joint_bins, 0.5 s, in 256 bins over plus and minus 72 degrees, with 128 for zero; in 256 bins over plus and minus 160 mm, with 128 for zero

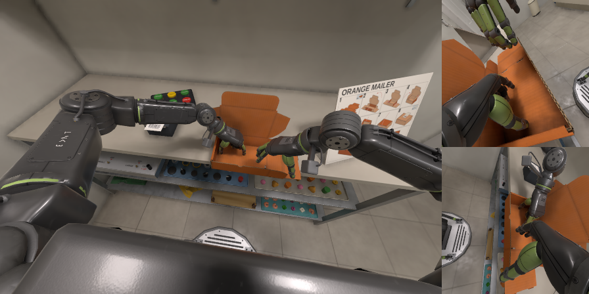R joints 67 56 -69 130 76 -73 11, 358 -136 971, -9 -14 -99, 49 86 -17, 96, tips 15 -11 123, 21 106 124, 5 107 125, -12 107 121, -28 104 102. L joints 84 30 -105 92 105 -39 -34, 456 11 881, -1 0 -100, -7 100 0, 56, tips 15 1 125, 15 -97 125, 6 -43 74, -10 -41 66, -21 -39 60. Torso joints 448. Base. Head 8 54. Camera 97 9 1408, 59 8 -81, 14 -99 0

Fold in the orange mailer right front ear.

102 173 128 135 153 167 59 255 128 127 128 128 128 128 127 128 128 128 128 128 128 128 128 128 128 128 127 128 128 127 145 128 128 128 128 128 128 128 128 128 128 128 128 128 128 128 128 128 128 128 128 128
